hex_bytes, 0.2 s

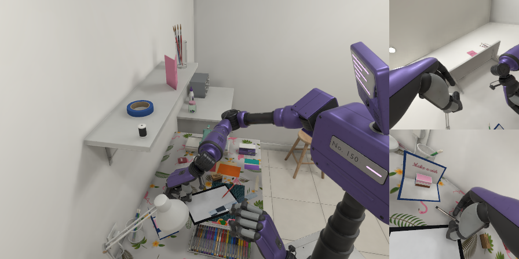R -103 1144 1012, 0 100 0, -98 0 18, 9, tips 29 57 195, 31 108 198, 10 76 130, -17 70 116, -37 68 104. L 133 858 665, -88 12 46, 3 98 -20, 12, tips 29 -55 196, 30 -110 198, 11 -76 130, -17 -71 116, -38 -69 104. Camera 1149, -1 54 84, 100 1 0

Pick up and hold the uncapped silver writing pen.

800800800800800800F278007F4802800800800800800800800800800800800800800800800800800800EDA800800800800800800800800800800800800800800800
